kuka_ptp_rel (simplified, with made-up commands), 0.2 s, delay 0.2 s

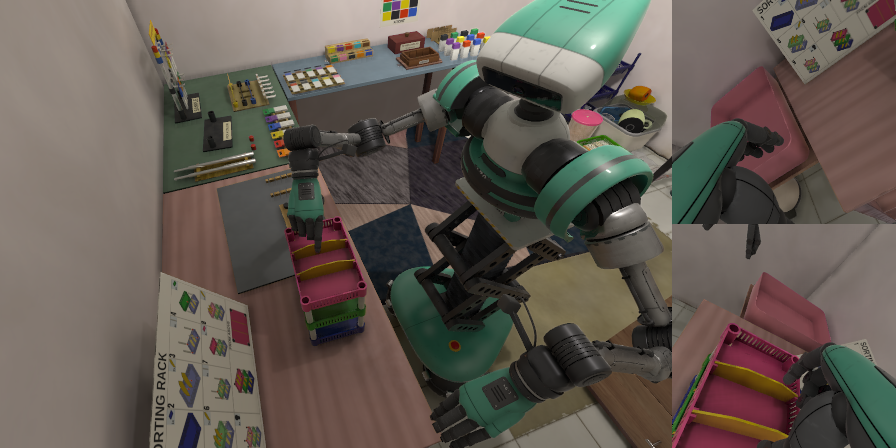R joints 69 18 -37 83 74 -86 -26, 559 -5 291, 3 10 -99, 29 95 11, 42, tips 15 8 125, 15 87 126, 6 43 74, -10 40 66, -22 39 59. L joints -5 57 34 123 62 -85 12, 426 418 236, 0 -1 -100, -100 1 0, 96, tips 15 12 123, 21 -106 124, 4 -106 125, -13 -107 122, -28 -104 102. Torso joints 246. Base. Camera 668 486 907, -20 -62 -76, -94 35 -4

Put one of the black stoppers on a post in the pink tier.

R: PTP_REL {A1 -2.75, A2 5.36, A3 2.32, A4 4.44, A5 -2.13, A6 0.14, A7 5.36}
R: GRIP(30.9)
R: SET_thumb({thumb_x 0.0, thumb_y 1.2, thumb_z 0.0})
R: SET_index({index_x 0.0, index_y -1.9, index_z 0.0})
L: PTP_REL {A1 0.02, A2 0.04, A3 -0.03, A4 0.09, A5 -0.02, A6 -0.03, A7 0.10}
